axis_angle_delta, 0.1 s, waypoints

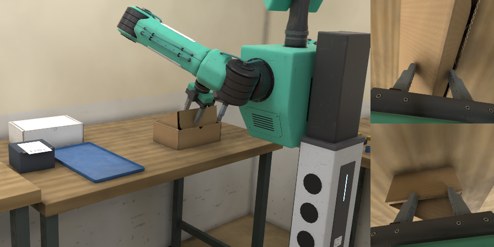R 508 -117 92, 1 43 -90, -100 0 -1, 59. L 487 32 127, 41 0 -91, -91 1 -41, 63. Base. Camera -840 1307 571, 71 -66 -25, -67 -74 5

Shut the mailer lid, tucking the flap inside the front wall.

right position: 0.0 0.0 -0.4; rotation: -0.36 0.53 -0.77 0.6; gripper: 6.0
left position: -0.8 0.0 -1.0; rotation: -0.01 1.00 0.00 7.3; gripper: 7.3
base: 0.0 0.0 0.0
